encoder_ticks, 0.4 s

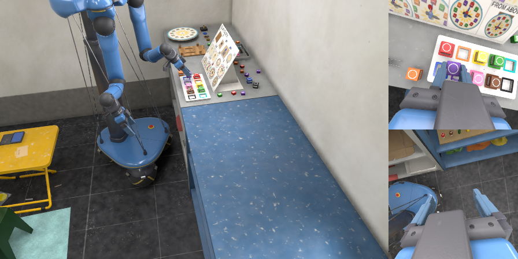R joints 73 -7 120 28 -112 -84, 259 -464 773, 40 16 -90, 38 -93 0, 94. L joints -42 3 121 -34 -107 54, 445 49 850, 51 26 -82, 46 -89 0, 32. Torso joints 586. Base. Camera 972 -1713 1884, -21 74 -63, 97 24 -4
2875,1965,3415,2367,769,1094,94,1572,2077,3424,1663,835,2665,32,586,0,0,2048

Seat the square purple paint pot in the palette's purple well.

2875,1965,3414,2367,769,1094,94,1542,2081,3373,1679,880,2685,0,586,0,0,2048
